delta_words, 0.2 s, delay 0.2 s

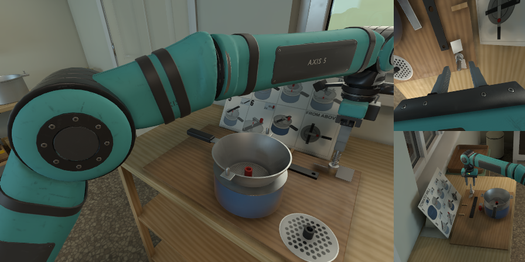R 354 305 437, 0 100 0, 65 0 76, 41. Camera 424, -3 49 87, 100 7 0

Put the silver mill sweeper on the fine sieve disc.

R down 18 near 1 tipaway 0
